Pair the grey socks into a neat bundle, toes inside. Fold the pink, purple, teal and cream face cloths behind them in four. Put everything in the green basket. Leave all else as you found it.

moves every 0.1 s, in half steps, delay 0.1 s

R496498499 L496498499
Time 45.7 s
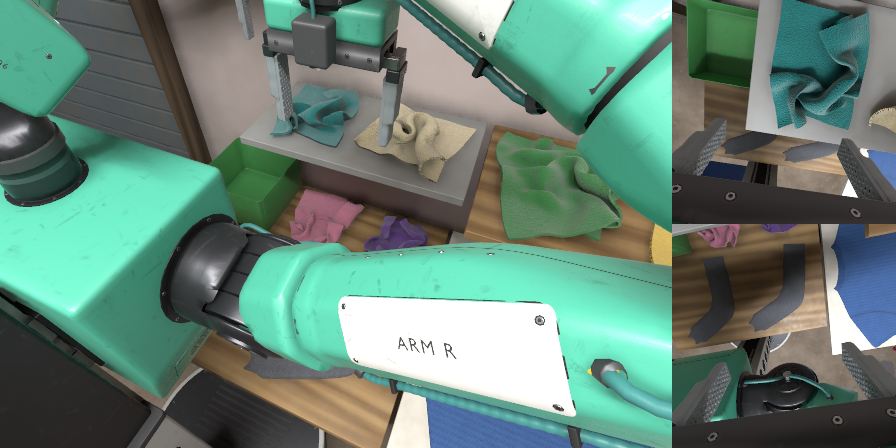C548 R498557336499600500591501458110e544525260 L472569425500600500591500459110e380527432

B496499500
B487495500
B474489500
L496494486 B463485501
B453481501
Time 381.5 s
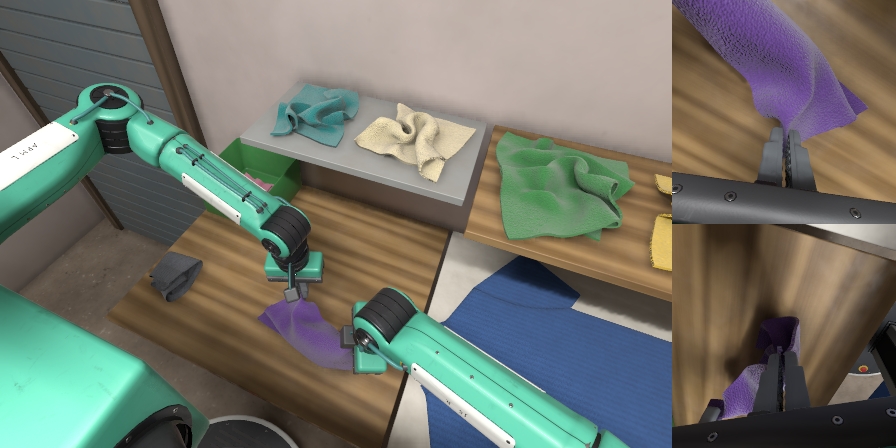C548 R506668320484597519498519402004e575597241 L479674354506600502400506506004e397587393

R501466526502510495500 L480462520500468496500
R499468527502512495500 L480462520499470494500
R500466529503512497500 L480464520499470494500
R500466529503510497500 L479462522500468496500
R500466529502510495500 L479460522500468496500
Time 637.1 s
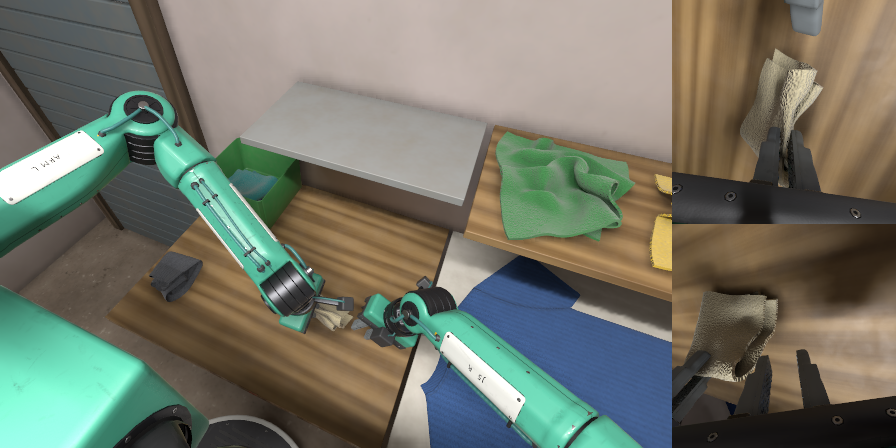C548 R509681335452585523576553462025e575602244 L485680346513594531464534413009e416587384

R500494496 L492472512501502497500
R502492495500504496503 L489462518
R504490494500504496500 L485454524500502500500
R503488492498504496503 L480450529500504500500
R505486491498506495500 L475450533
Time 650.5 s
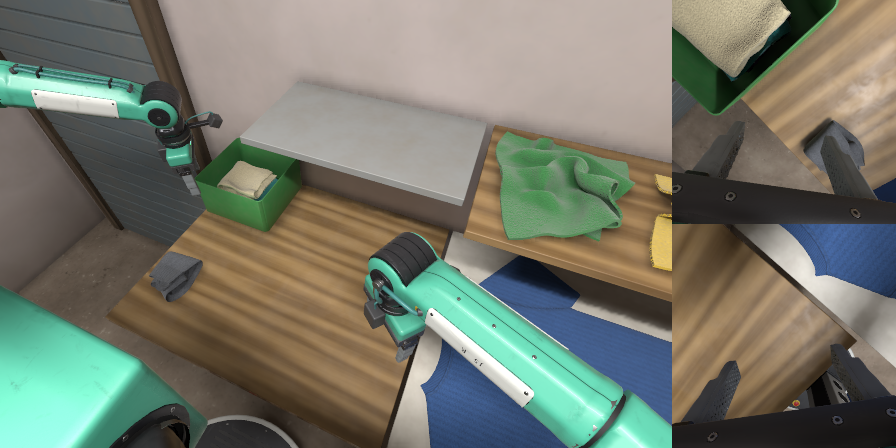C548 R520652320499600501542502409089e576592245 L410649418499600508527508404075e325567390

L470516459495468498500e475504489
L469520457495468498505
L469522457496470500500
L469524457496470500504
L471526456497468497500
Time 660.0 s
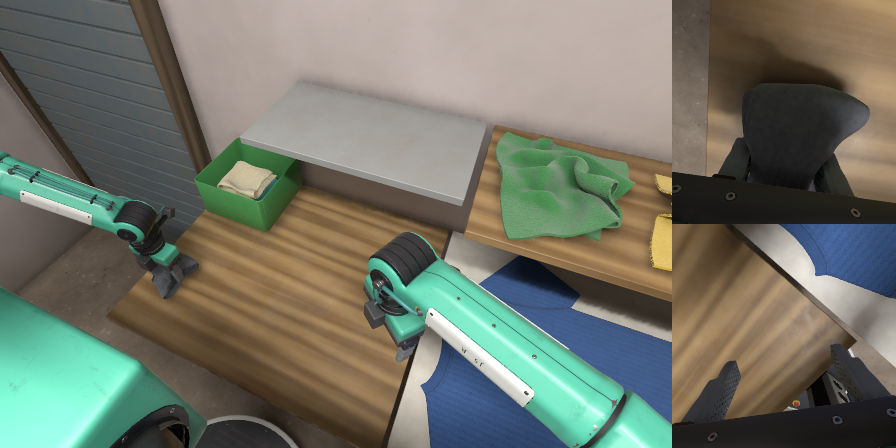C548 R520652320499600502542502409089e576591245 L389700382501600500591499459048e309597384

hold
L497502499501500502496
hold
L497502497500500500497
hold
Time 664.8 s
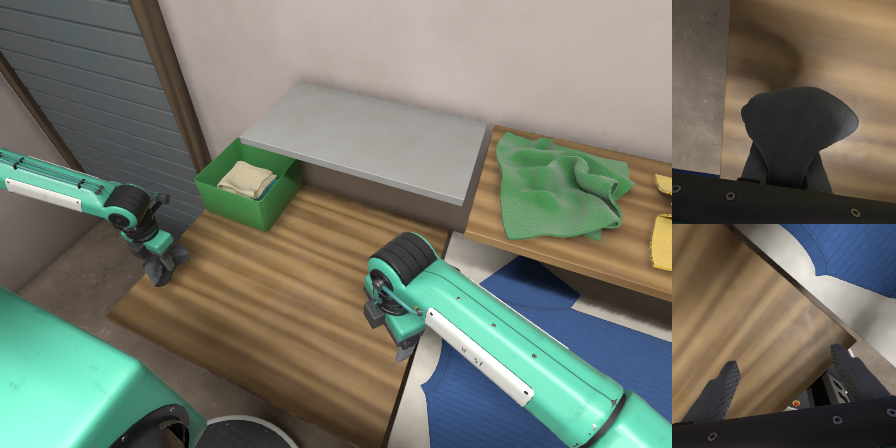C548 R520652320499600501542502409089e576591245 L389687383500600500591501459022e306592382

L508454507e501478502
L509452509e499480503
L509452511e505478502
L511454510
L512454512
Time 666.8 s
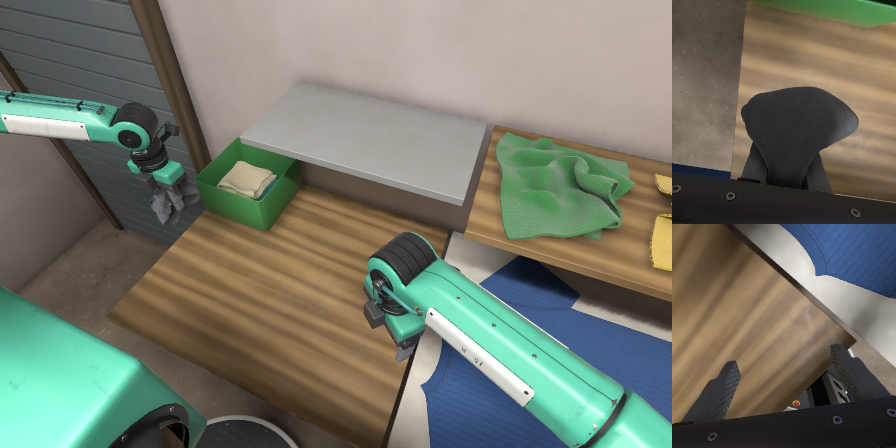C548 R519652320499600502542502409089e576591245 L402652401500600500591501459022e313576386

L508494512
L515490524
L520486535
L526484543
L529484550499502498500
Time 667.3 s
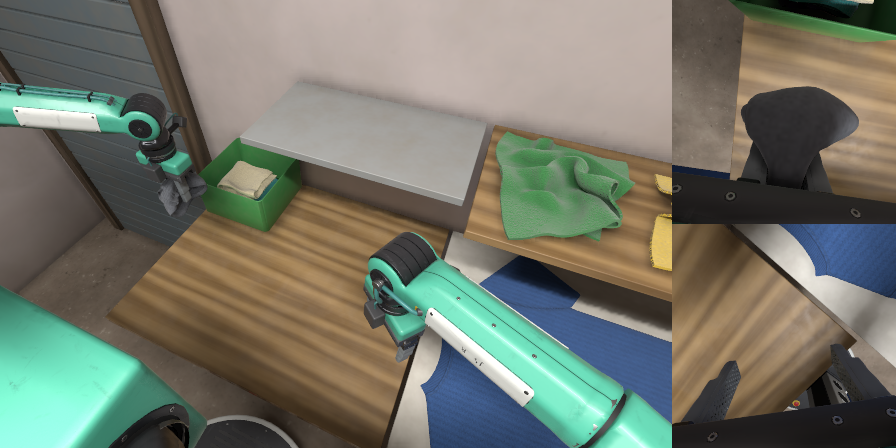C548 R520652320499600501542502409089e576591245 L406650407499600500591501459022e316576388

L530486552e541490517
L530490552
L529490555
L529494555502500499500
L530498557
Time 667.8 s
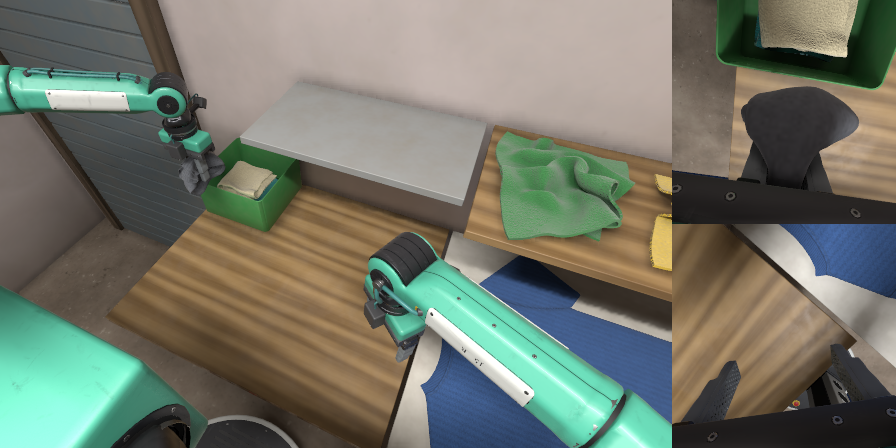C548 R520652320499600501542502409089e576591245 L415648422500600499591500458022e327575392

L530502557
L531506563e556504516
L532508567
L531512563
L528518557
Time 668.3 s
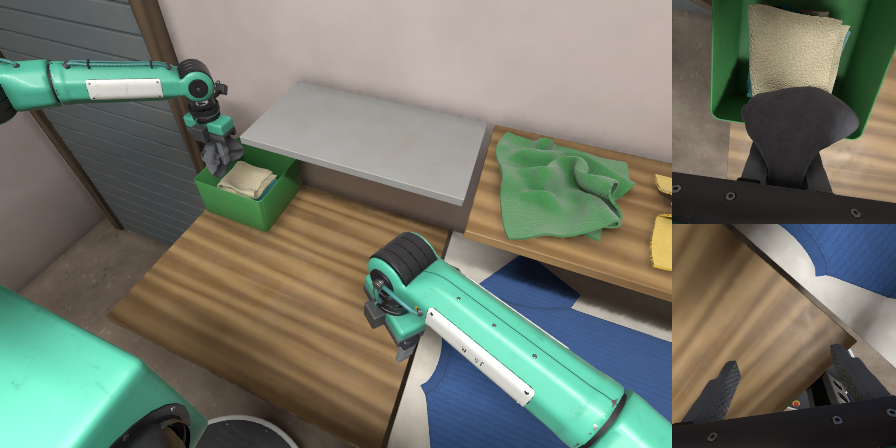C548 R520652320499600502542502409089e576591245 L424649440500600499591500458022e341576397

L522520545
L515522533
L510522522
L506526513
L502532510e524518504
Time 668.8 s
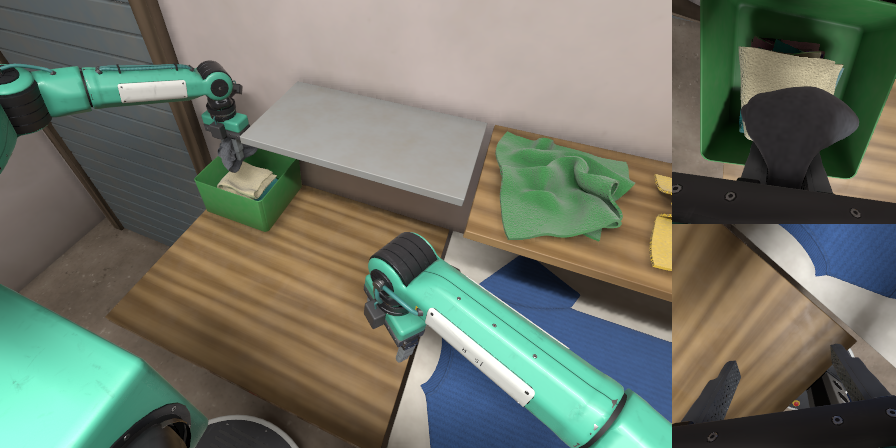C548 R520652320499600501542502409089e576591245 L429656450500600500591500458022e352582399

L502536510e523518503
L501536508e521518502
L502534504
L501528502
L499524498
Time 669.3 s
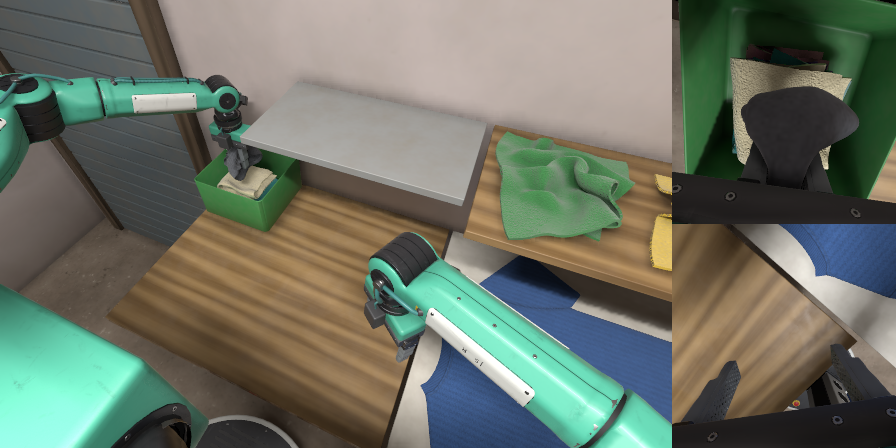C548 R520652320499600501542502409089e576591245 L430666453500600500591500458022e356586399

L497520499
L497520499
L499520498
L499516498
L497514499
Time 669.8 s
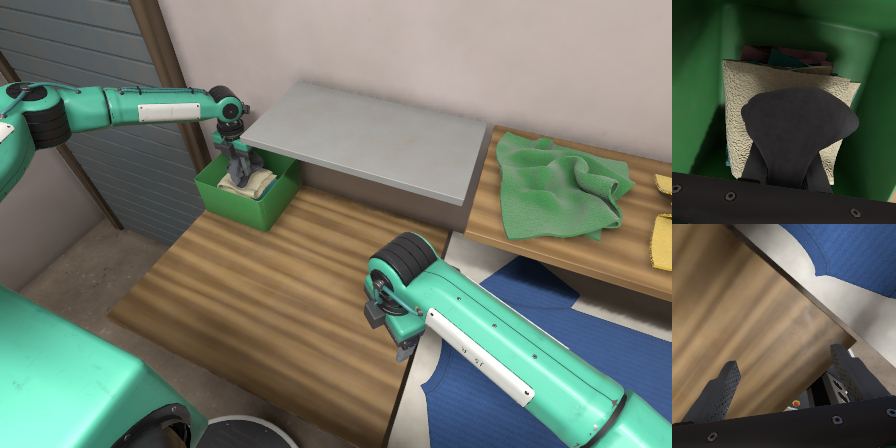C548 R520652320499600502542502409089e576591245 L430672453500600500591500458022e357590399

L497512499
L498510496
L498508496
hold
L497502499
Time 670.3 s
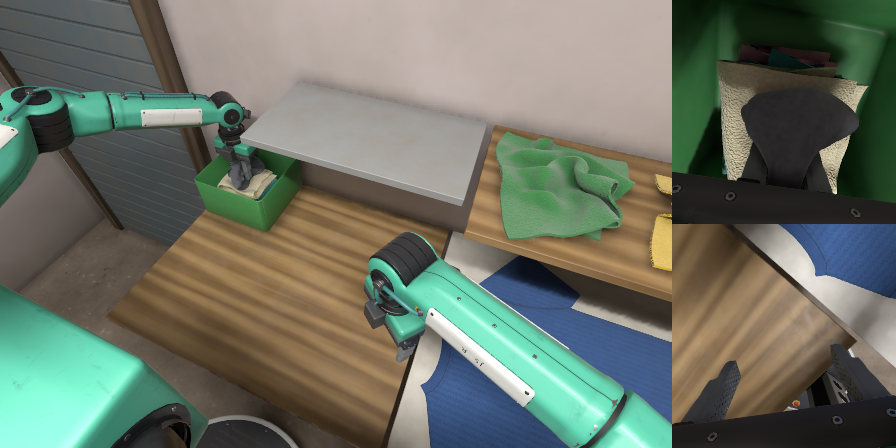C548 R520652320499600501542502409089e576591245 L430676453500600500591500458022e358592399

hold
L499498498
hold
hold
L497498499500500500510
L497498499500500500503
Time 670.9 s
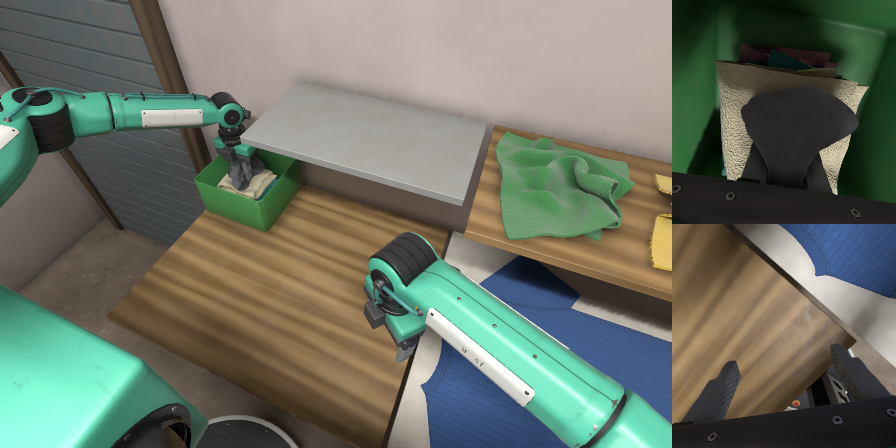C548 R520652320499600501542502409089e576591245 L430676453500600500591500458022e358592399

hold
L499498498500500500505
hold
hold
L497500499500500500505
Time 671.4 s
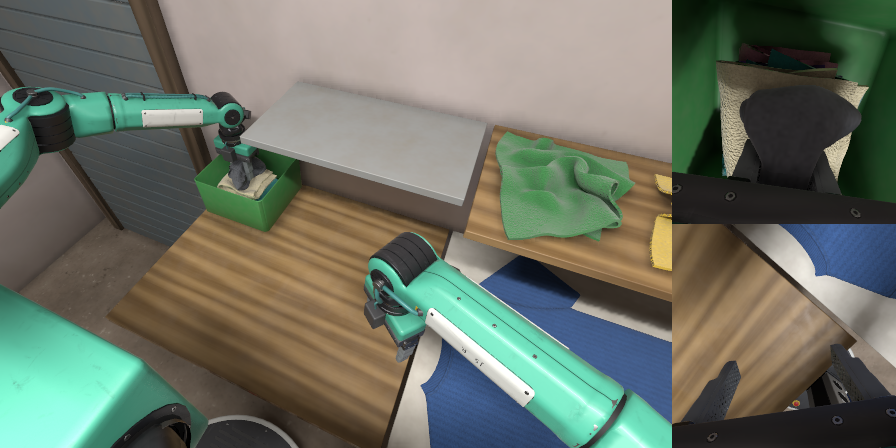C548 R520652320499600501542502409089e576591245 L430676453500600500591500458033e358592399

hold
L499498498499500498506
hold
L497498499502500499506
hold
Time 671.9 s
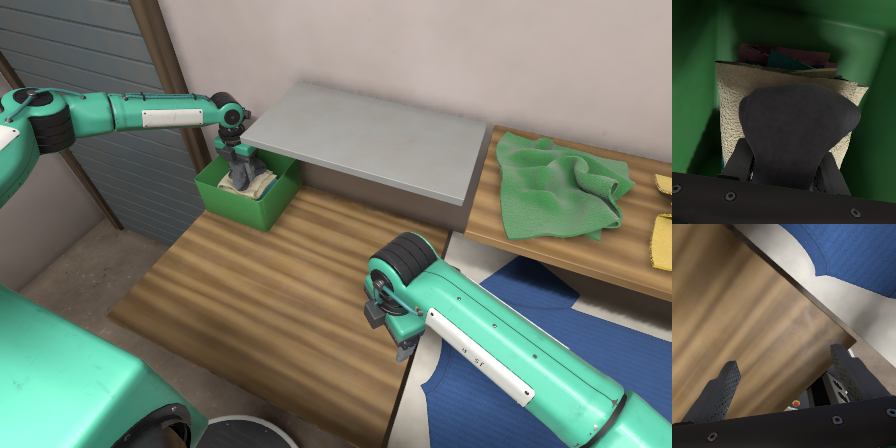C548 R520652320499600501542502409089e576591245 L430676453500600499591499458044e358593399

L498498496500500500506
hold
L499500498500500500506
hold
L497498499500500500506
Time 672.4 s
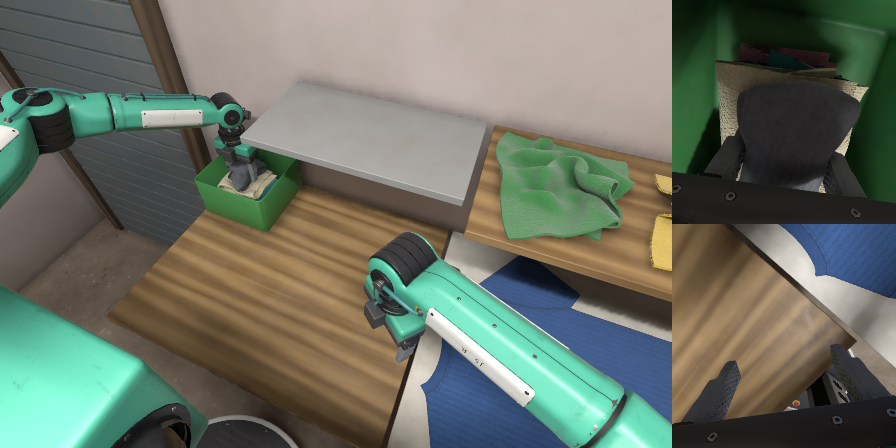C548 R520652320499600502542502409089e576591245 L430676453500600500591500458062e358593399

hold
L497498499500500500506
hold
L499498498500500500506
hold
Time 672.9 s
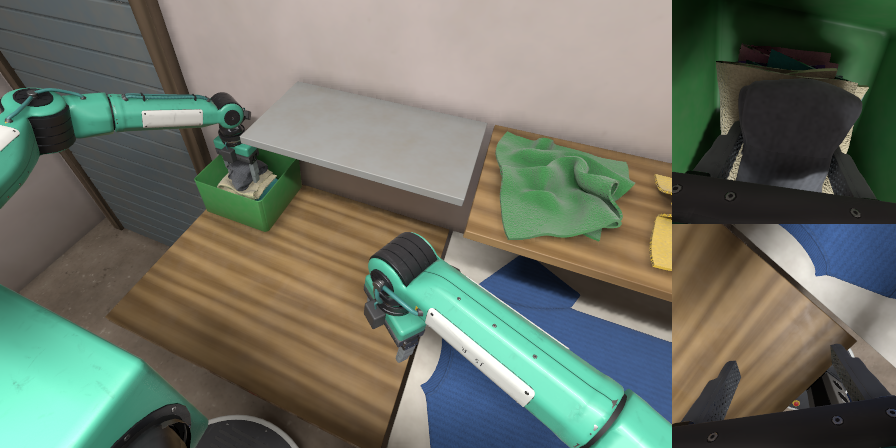C548 R520652320499600502542502409089e576591245 L430676453500600500591500458074e358593399

L499498498500500500506
hold
L497498497500500500506
hold
L497498499502500499506
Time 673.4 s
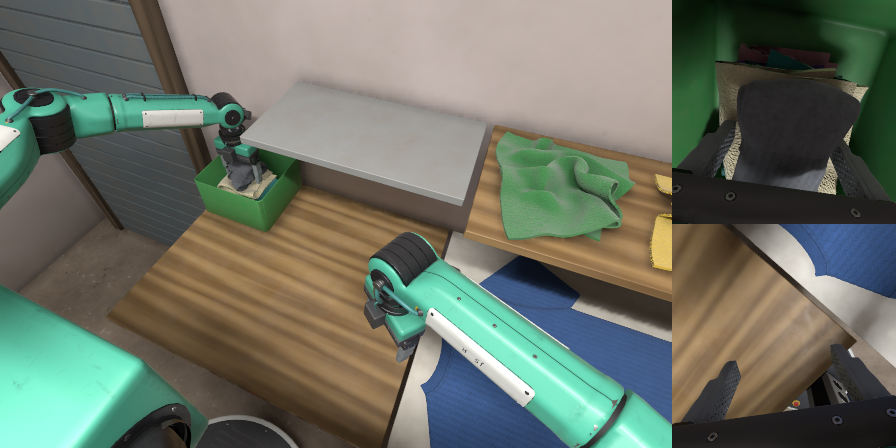C548 R520652320499600501542502409089e576591245 L430676453500600500591500458092e358593399

hold
L499498498500500500506
hold
hold
hold
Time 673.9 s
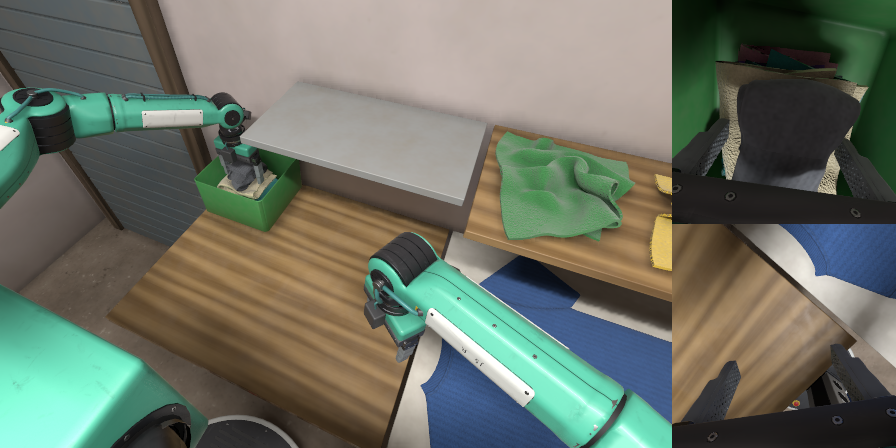C548 R520652320499600501542502409089e576591245 L430676453500600500591500458104e358593399

hold
L497496499
L497494499
L497490499
L497486499500498500503
L496482500
L495478498
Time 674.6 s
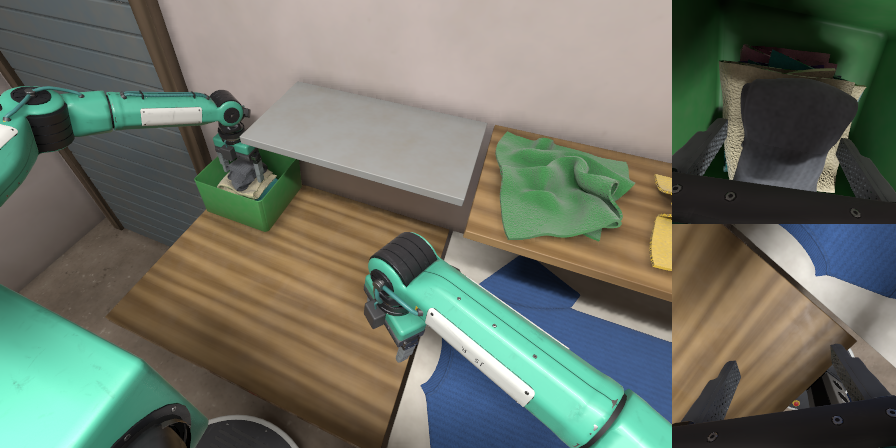C548 R520652320499600501542502409089e576591245 L430674453500600500591500459107e358592399

L495476498e503488501
L497476499500500500503e504486500
L498474501e504490500
L497472499e503490501
L497470499e505490502
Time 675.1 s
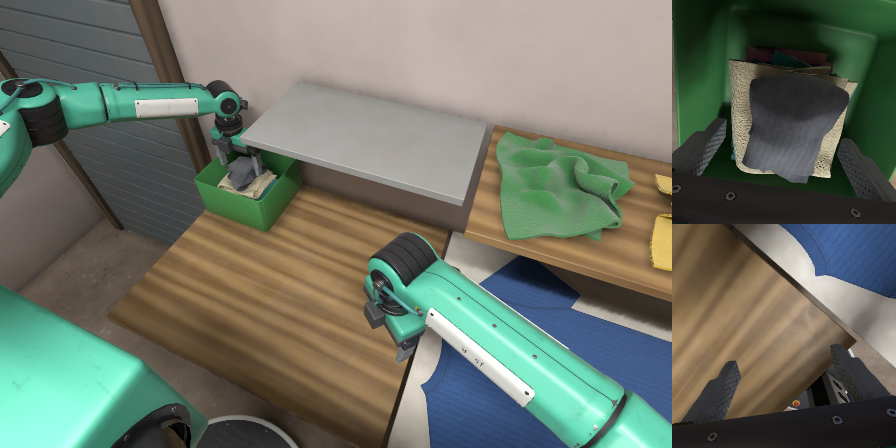C548 R520652320499600501542502409089e576591245 L429668453500600500591500459110e357588399

L498466501e507488501
L500464500e507488501
L500464500e504490500
L500466500e507490501
L500470500e506488499
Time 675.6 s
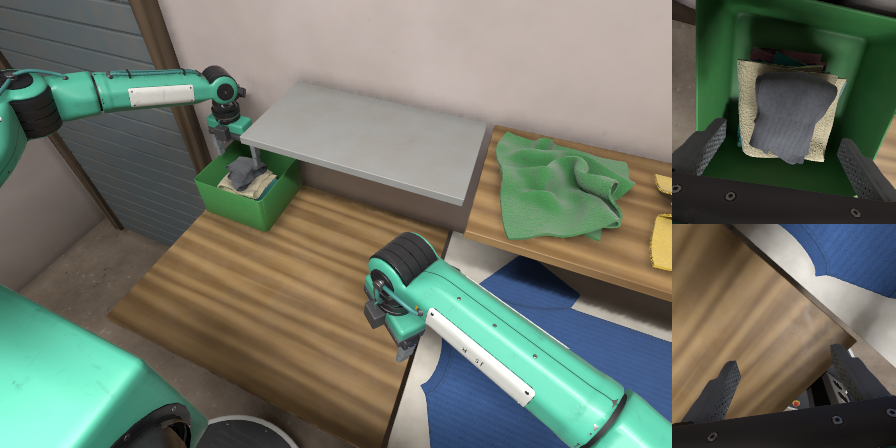C548 R520652320499600502542502409089e576591245 L430659454500600500591500459110e356584399

L500478500e509492500
L497486499
L497494499
hold
hold
hold
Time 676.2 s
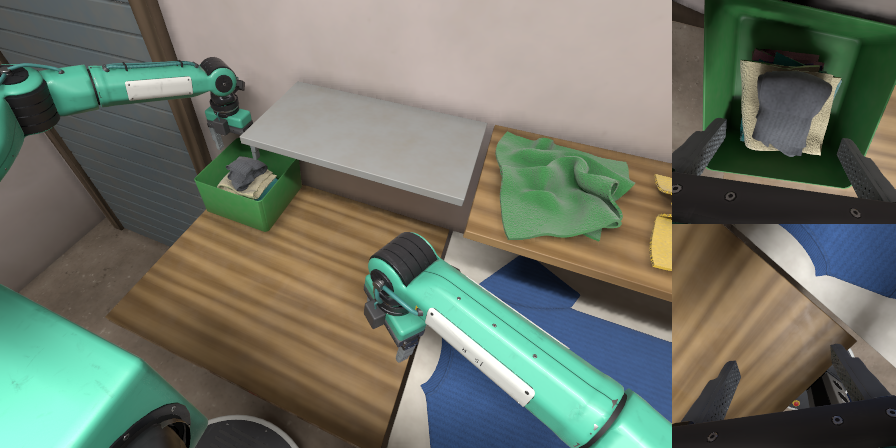C548 R520652320499600501542502409089e576591245 L430655454500600500591500459110e356582399

L499498498500500500496
L499500498500500500483
L497504497
L497506497500500500484
L497508499
L499508498500500500483
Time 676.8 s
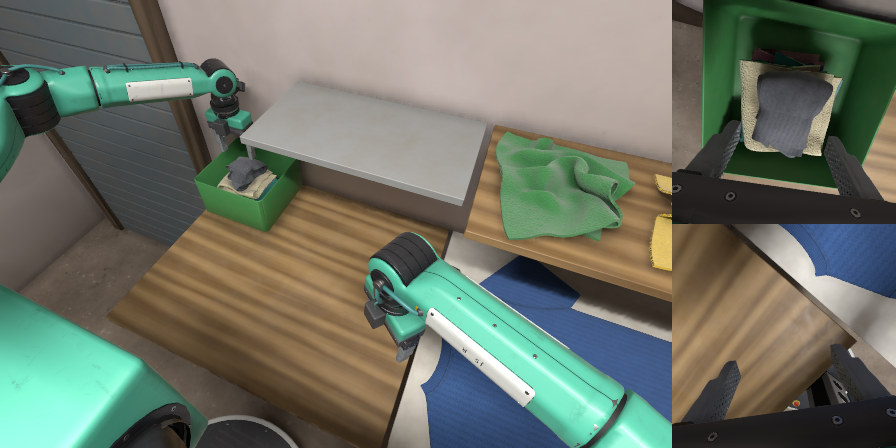C548 R520652320499600502542502409089e576591245 L430656454500600500591500459077e356582399

L498508496
L498508496499500498483
L499510498
L499510498500500500483
L499508498
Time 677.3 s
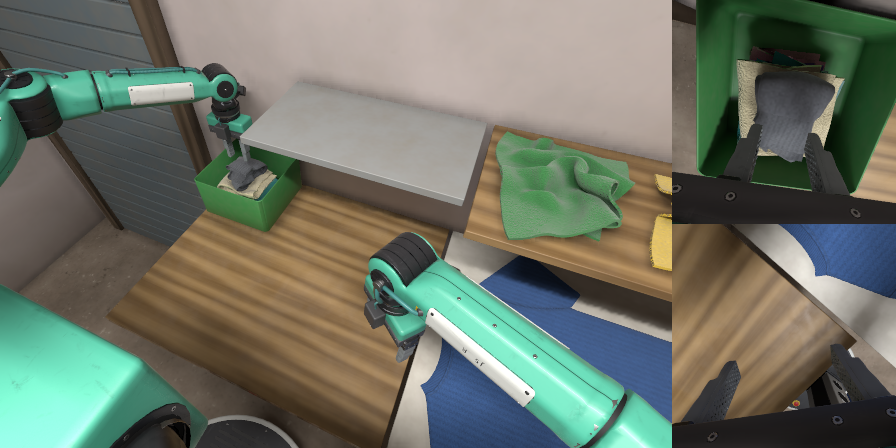C548 R520652320499600502542502409089e576591245 L430659454500600499591499459042e356584399

L499508498502500499497
L498510496
L497510497500500500500
L497512499
L499512498
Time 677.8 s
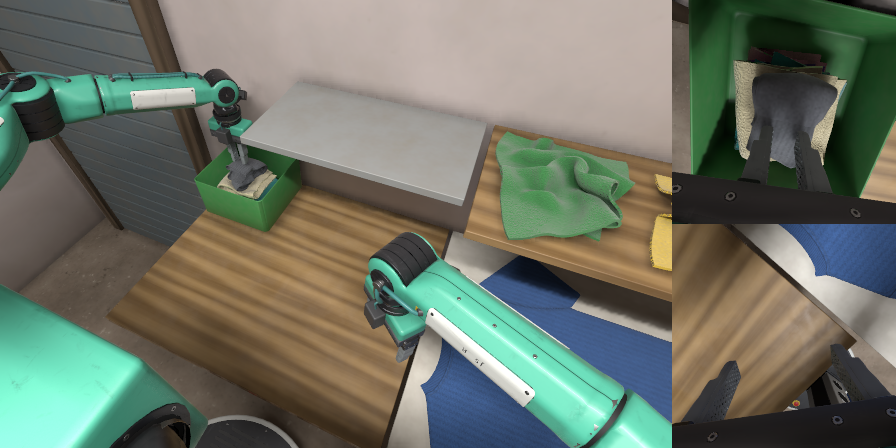C548 R520652320499600502542502409089e576591245 L430662454500600500591500459022e356586399

L499510498
L497508499
L497510497
L498510496
L499512498
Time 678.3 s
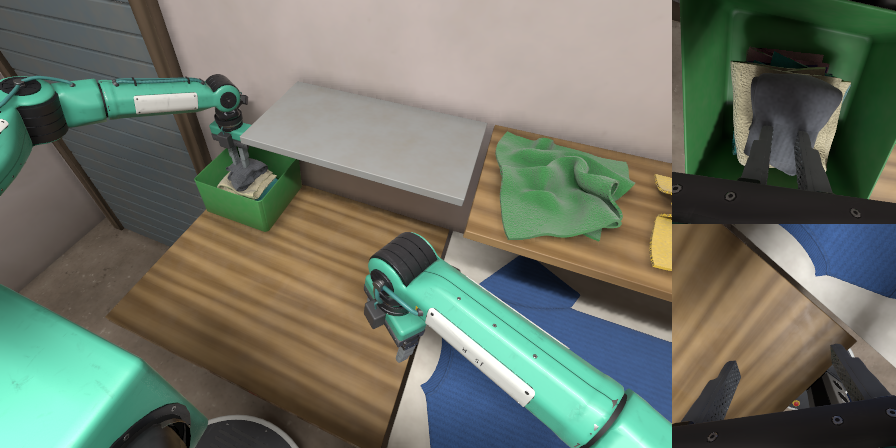C548 R520652320499600502542502409089e576591245 L430665454500600500591500459022e357587399

L497512499
L497512499e512504501
L499510498
L498510496
L498512496
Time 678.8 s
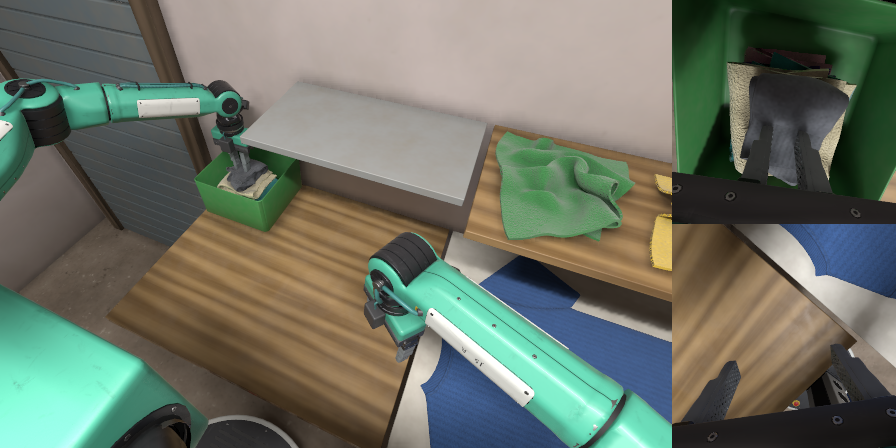C548 R520653320499600501542502409089e576591245 L430669454500600500591500459022e358589400

L497512499
L499512498
L499512498
L497512499
L497514499
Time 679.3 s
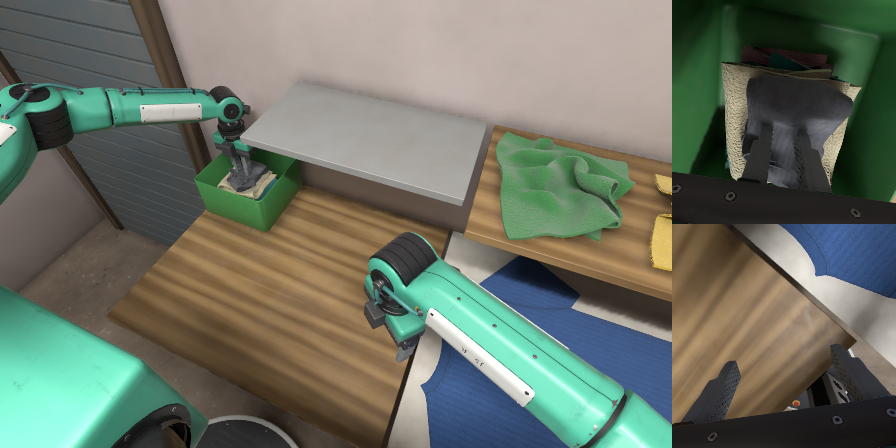C548 R520652320499600502542502409089e576591245 L430673453500600500591500459022e358591400

L497514497
L497514497
L499512498
L499508498
hold
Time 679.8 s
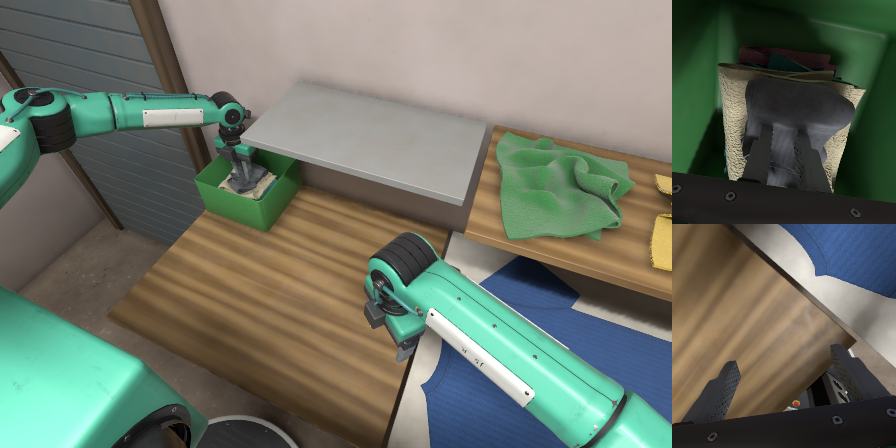C548 R520652320499600502542502409089e576591245 L430676453500600500591500459022e359593399

L497502499
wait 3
L499500498
L499498498
L499496498
L499492498
L499490498
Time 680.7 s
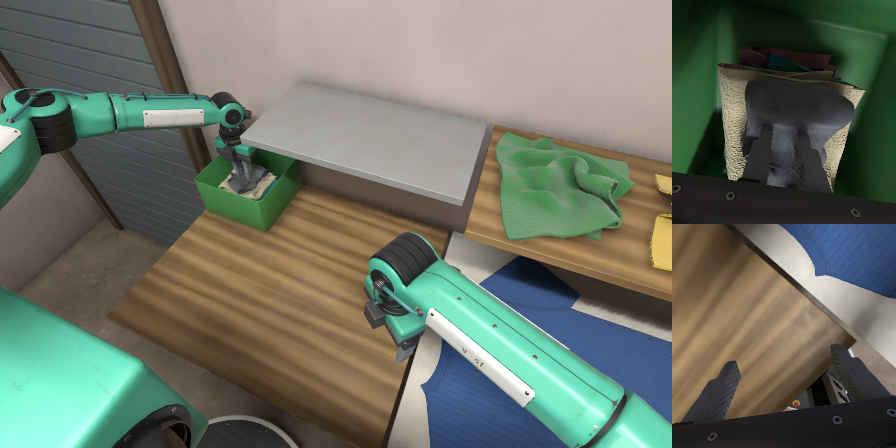C548 R520652320499600502542502409089e576591245 L430676453500600500591500459022e359593399

L499486498
L499486498
L497484499
L497484499
L499482498
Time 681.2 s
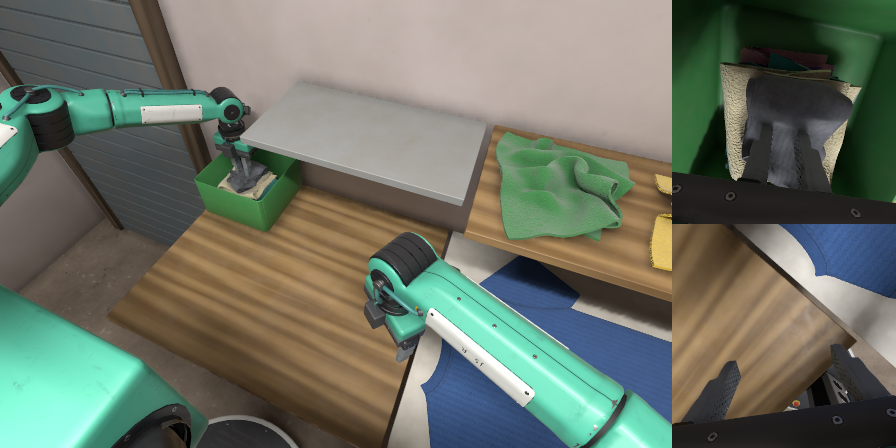C548 R520652320499600501542502409089e576591245 L430672454500600500591500459022e358591400

L499480498
L497478499e504484500
L497478497e505484502
L499478498e503490501
L499480498500500500512
